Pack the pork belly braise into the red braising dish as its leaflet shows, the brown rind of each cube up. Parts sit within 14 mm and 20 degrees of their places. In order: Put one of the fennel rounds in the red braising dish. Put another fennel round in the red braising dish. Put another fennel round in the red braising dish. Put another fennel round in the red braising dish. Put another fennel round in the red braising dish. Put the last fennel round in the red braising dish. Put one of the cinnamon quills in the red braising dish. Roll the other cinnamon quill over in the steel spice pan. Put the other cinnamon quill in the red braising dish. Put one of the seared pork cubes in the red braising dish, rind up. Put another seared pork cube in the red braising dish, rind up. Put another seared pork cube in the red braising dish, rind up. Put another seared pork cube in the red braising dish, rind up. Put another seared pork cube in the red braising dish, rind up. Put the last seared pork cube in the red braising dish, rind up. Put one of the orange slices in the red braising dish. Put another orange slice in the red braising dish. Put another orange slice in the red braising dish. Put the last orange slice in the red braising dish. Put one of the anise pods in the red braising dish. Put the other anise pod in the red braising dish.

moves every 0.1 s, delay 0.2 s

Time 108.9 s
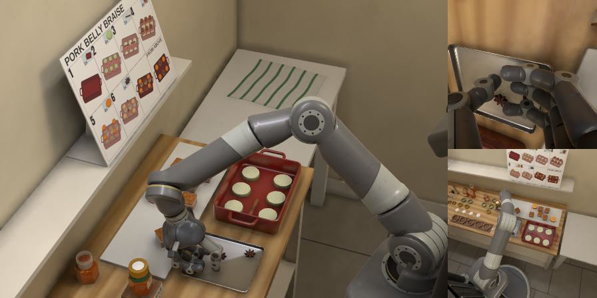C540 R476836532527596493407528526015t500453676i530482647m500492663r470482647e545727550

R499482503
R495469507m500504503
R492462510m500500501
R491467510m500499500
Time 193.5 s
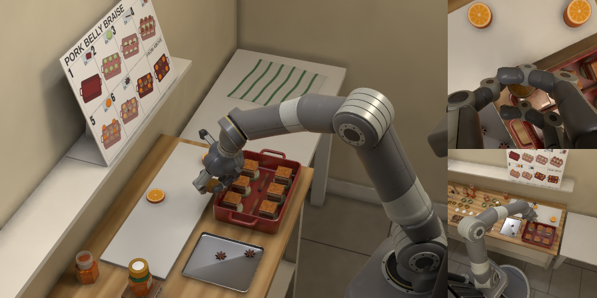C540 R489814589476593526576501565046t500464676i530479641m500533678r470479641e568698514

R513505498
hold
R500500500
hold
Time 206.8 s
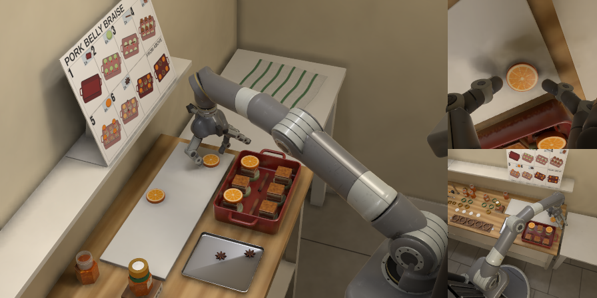C540 R483832639503600501580497560062t500457670i530625657m500542672r470625657e539745560

R501504500501500500500
Rt500499500
Rt500498500
R501504500t500501498m500496494
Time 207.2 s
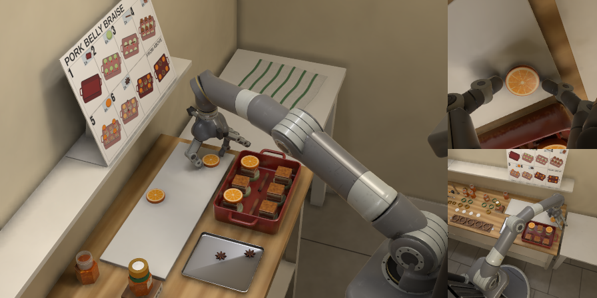C540 R482833639502600502580497560061t500457669i530625657m500542672r470625657e539746560

R501508500t500504492m500495492
R501511500
R502514501t500504494m500496493
R502514501m500501500
Rt500502500m500501501
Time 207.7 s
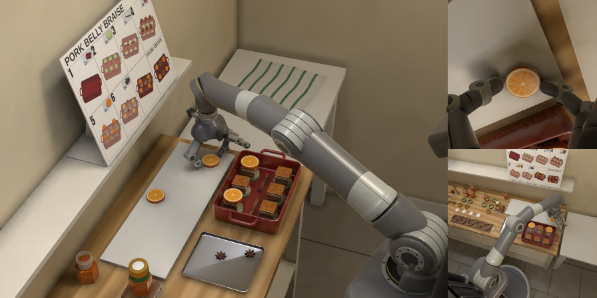C540 R482835639502600502580498561054t500460663i530625657m500537665r470625657e539746560

R503510502t500501507i500498502m500494500r500498502
Ri500495505m500493499r500495505
Rt500503504i500493506m500491495r500493506
Rt500504501i500495504m500491494r500495504
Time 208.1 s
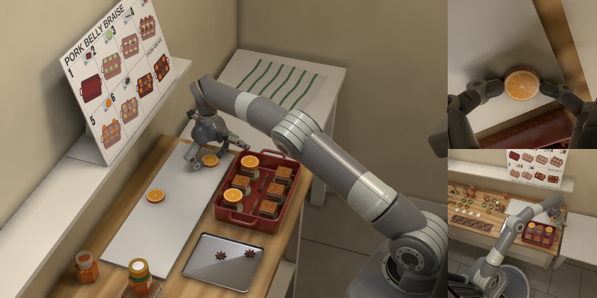C540 R482836639502600502580498561052t500461659i530625657m500536663r470625657e539747560

Rt500505500i500497502m500490495r500497502
R503509502t500507499i500499500m500489496r500499500
R503503502t500507498i500500499m500489497r500500499
R503495502t500508498i500499500m500489497r500499500
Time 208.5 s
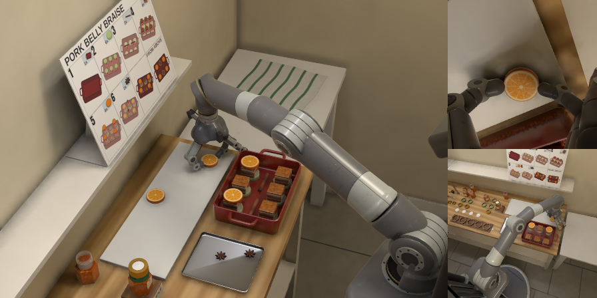C540 R482836638501600501579499561048t500461660i530615666m500533660r470615666e539746560

R501479501t500506498i500499500m500491497r500499500
R501463499t500504499m500494498
R511455495t500503499i500502498m500496499r500502498
R521457491500499499500t500502500i500506496m500497500r500506496
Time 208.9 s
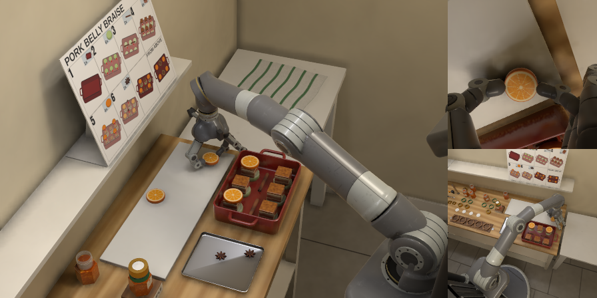C540 R483833639502600502580497560045t500463660i530607671m500531660r470607671e539745560

R533472486t500501500i500509494m500498500r500509494
R540490483499499500500i500511492m500499500r500511492
R546498481499499500500i500510492r500510492
R551499479500498499500t500501500i500509493r500509493
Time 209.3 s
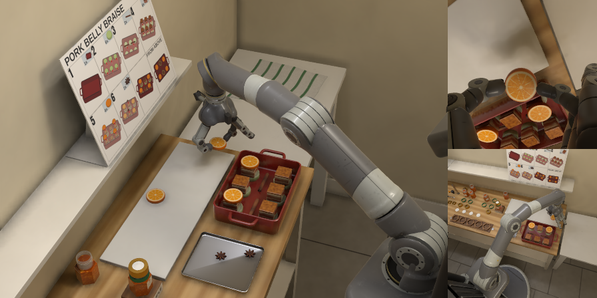C540 R491816635503600503579496561045t500462660i530607671m500531660r470607671e545731553

R554499477i500509493m500499499r500509493
R555500477499499499500i500509493r500509493
R553503478499499499500i500507494r500507494e526474480
R550506479500499499500i500506495r500506495
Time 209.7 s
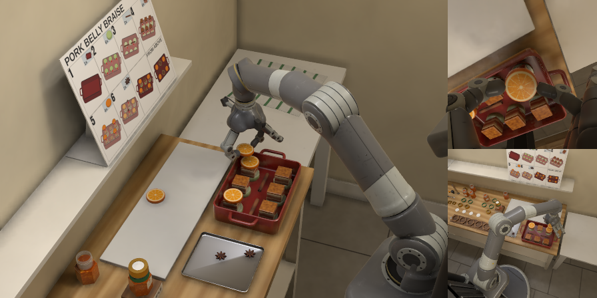C540 R513816626502600503578496563046t500462660i530614666m500532660r470614666e556713543

R541508482500499499500
R530508487499499499500i500504497m500498499r500503497
R517507493i500501499m500497499
R506503498r500500499
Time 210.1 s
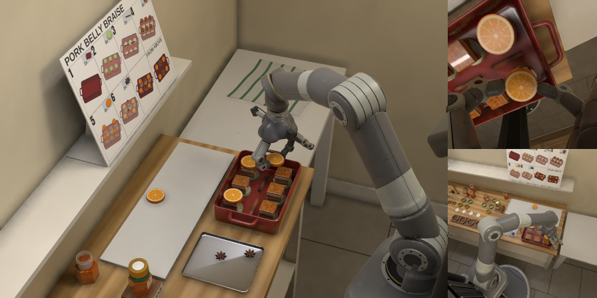C540 R534818617502600503576497564047t500462660i530619662m500532660r470619662e568703535

Ri500499501r500502499
R500500500i500497502
hold
R500503500i500498501r500501499
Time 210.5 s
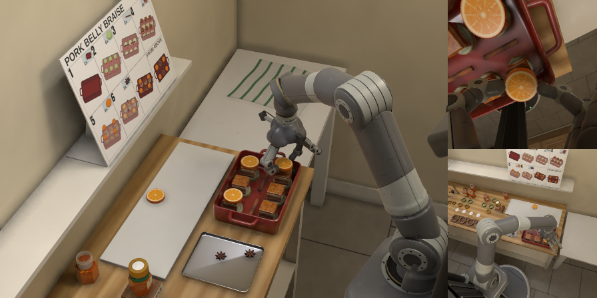C540 R539820615503600502576497565047t500462660i530620661m500532660r470615665e570702534

R500508500i500497502r500498501
R500512499
R500512499500501500500i500497502r500497502
R500509499r500497502
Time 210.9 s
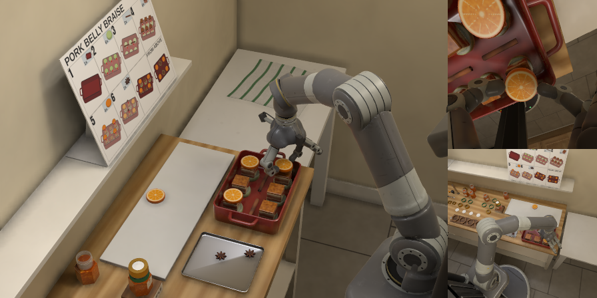C540 R539822615503600502576496565047t500462660i530616664m500532660r470618663e569702535

hold
hold
hold
R500499500501500500500m500498500
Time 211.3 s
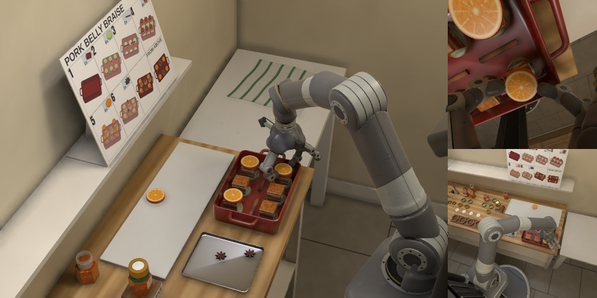C540 R539825615503600502577496564047t500462660i530613666m500532660r470614665e567703536

R500499500501500499500t500500501m500499500
R500497500t500498503m500502500
R499496500501500499500t500497504m500503501
R500495500501500499500t500496506m500504504
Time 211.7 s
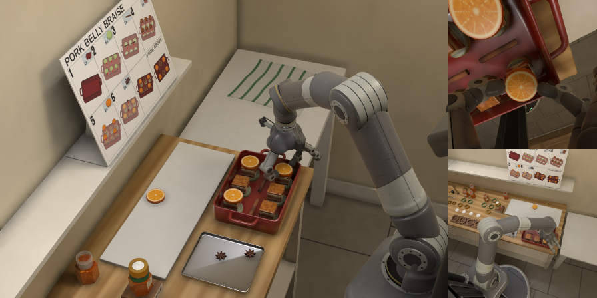C540 R539825615504600503577495564047t500462660i530613666m500532660r470614665e568703535

R500495500501500499500t500494509i500503498m500508511r500503498
R500497500501500499500t500497505i500507495r500507495
Ri500509493r500508494
Rt500499501i500507494m500501502r500507494
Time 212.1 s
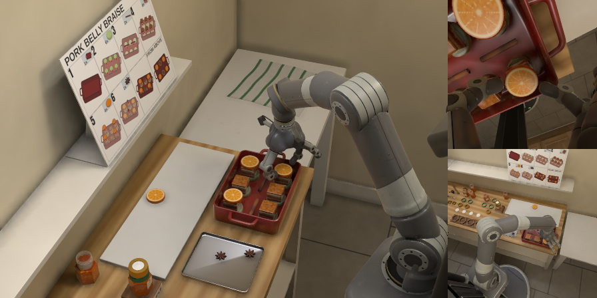C540 R539823615505600504577493564057t500457667i530614665m500538665r470614665e568703534

Rt500501499i500505496r500505496
R500498500t500502498
R499490500i500502499
R496480499500499500500t500501499
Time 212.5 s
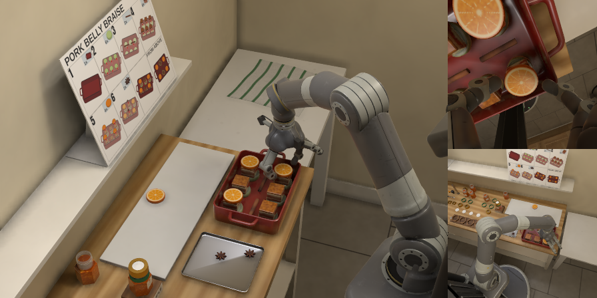C540 R539823615505600505577493564064t500454671i530623658m500542671r470623658e568702533

R482476495501497501500
R466478491503495503500t500499500
R452487488504494504500i500502498
R447496487505493504500i500502498
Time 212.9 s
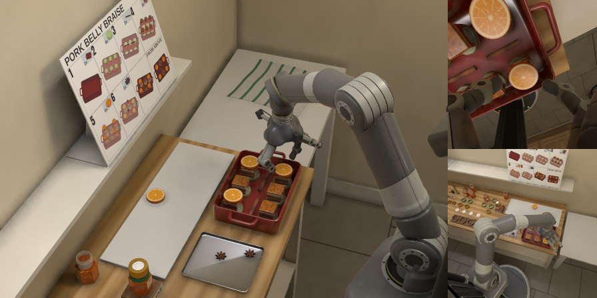C540 R535816614504600506575493565062t500457669i530623658m500542671r470625657e570701531

R444501487505492505500
R444500486505491506500
R445500486506490506500
R445500487506490507500i500503497
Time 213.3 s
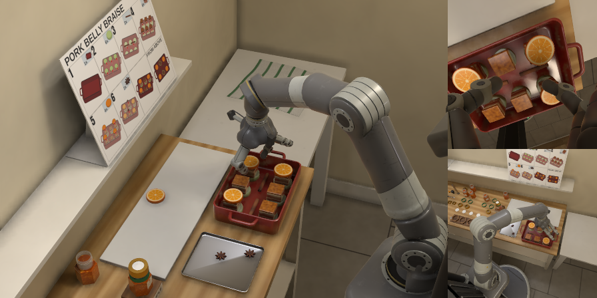C540 R512812609497599513568493573062t500456669i530623659m500542671r470624657e566702527

R444501487505490508500
R445501487505490508500
R445500487505490508500
R444501488505491508500
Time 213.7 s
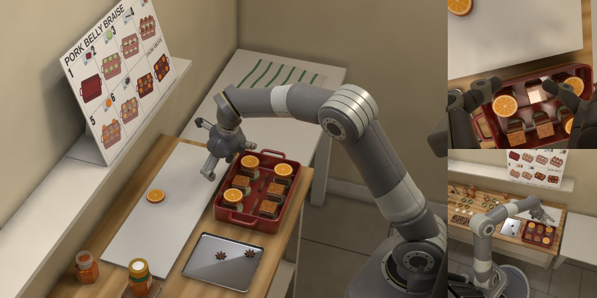C540 R487812603486597519557492582063t500456669i530623659m500542671r470624657e560705525

R444505491504491508500
R445510495503491508500
R449515500503493507500
R455517504503494506500
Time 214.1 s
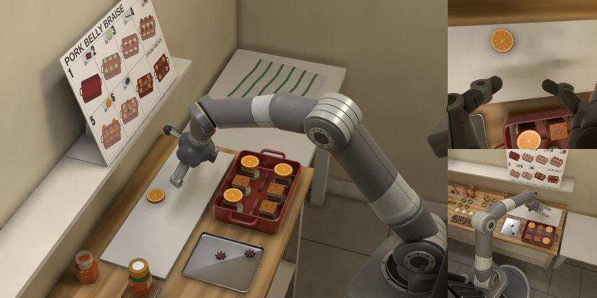C540 R462813598473594523546492589063t500456669i530622659m500542671r470624657e552710525

R465515505502495505500
R477511504501497504500
R489505503
hold
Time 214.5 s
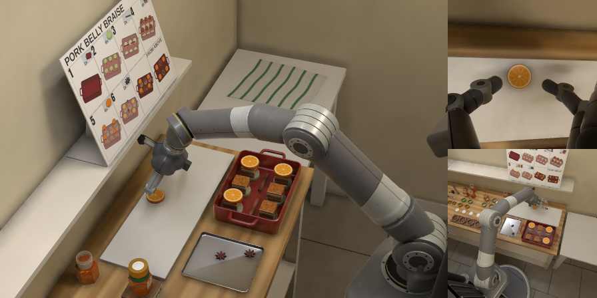C540 R442820598464591523538492592063t500456669i530622659m500542671r470624657e542720529

hold
hold
hold
hold
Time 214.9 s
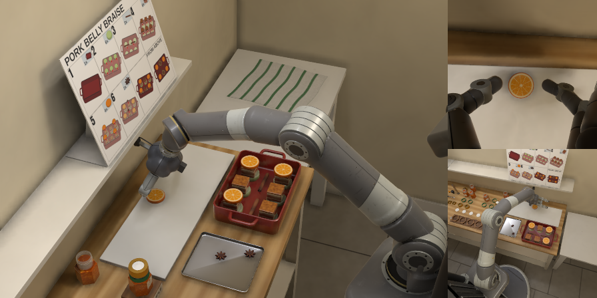C540 R439821599462590523537492593063t500456669i530622659m500542671r470624657e540722530

R498503501t500505495i500502498m500492489
R495506503t500511490m500492494
R492510504t500508497i500501499m500494500r500499501
R491513504500500501500t500498499i500503497m500499496r500500499
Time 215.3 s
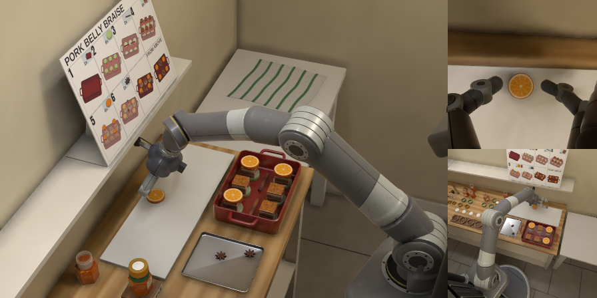C540 R439822599462590523537492593055t500458667i530622659m500537666r470624657e540722531

R491515504t500504495m500498494
R492516504t500504494m500500493r500501499
R493514504t500500495m500498498
R495513502t500498499m500497500
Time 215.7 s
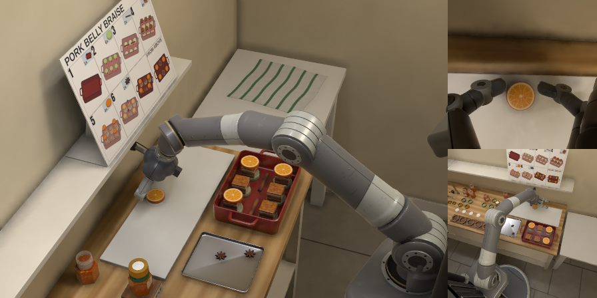C540 R435828601462589523537492593044t500465661i530621660m500533661r470621660e537727533

R497510501t500499500
R499508501t500502501
R500507501
R500506500i500505496r500503497
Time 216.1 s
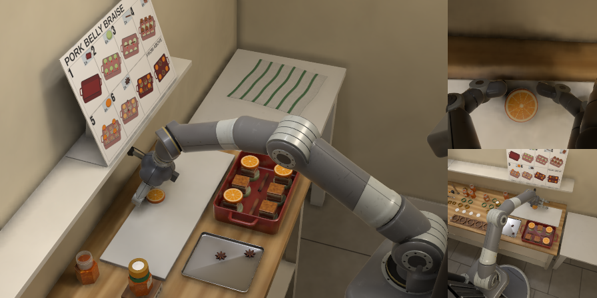C540 R433833602461589523537492593042t500465657i530621660m500531660r470622659e534732534

R500504500
hold
Ri500501499
hold
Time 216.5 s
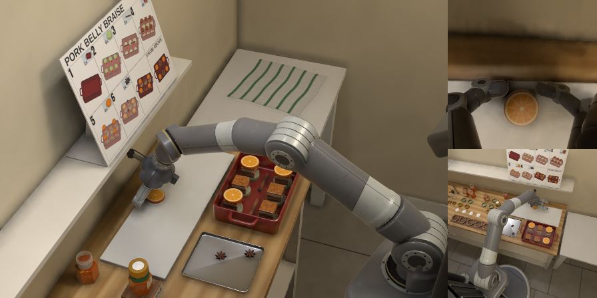C540 R433835602461589523537492593039t500467658i530624657m500530660r470622659e533733535

R501500500
R504500499499500498500
R506500498498500497500
R507500497498500497500
R508500497498500496500
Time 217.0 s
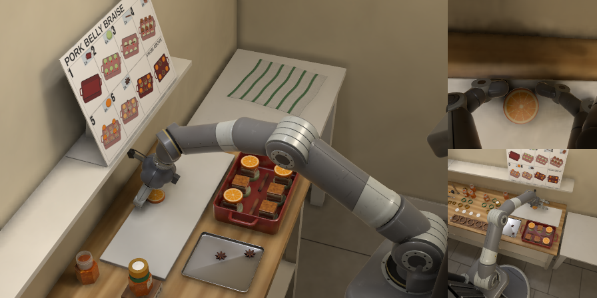C540 R434836602463590522537493593039t500467658i530625657m500530660r470622659e533733535

R508500497498500496500
R508500497498500496500
R508500497498500496500
R508500497499500497500
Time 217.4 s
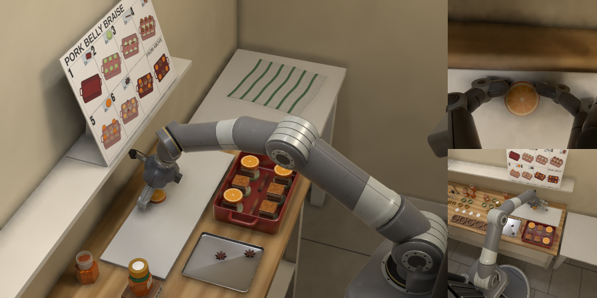C540 R437836600468593519537494593039t500467658i530625657m500530660r470622659e534732535

R508500497499500497500
R508500498498500496500
R507500498498499496500
R508501498498500496500
